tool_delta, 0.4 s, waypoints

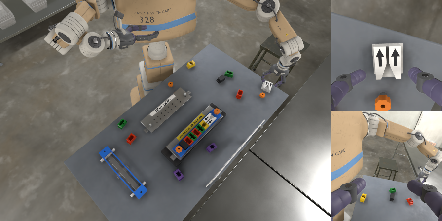R -61 565 656, 75 27 61, 66 -23 -71, 55, tips 0 -36 146, 0 35 147. L 604 1002 734, 1 100 3, 89 1 -45, 56, tips 0 37 146, 0 -36 147. Base. Camera 1062, 0 88 48, 100 0 0

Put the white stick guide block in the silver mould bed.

R500500500500500500501t500499500i500501500 L502499501500500500499t500501500i500500500
